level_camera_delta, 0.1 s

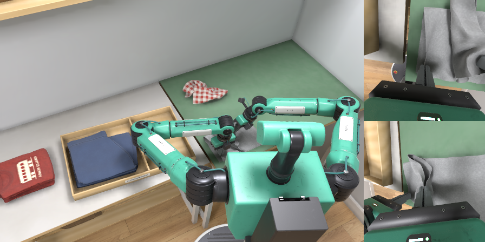R 291 1313 1038, -48 87 -9, 69 44 57, 2. L 227 1353 942, 1 100 -1, 90 0 44, 2. Base. Camera 2166, 2 76 64, 100 -3 0

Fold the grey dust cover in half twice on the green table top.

R500500500500500500498 L493495501500500500498 B500500500
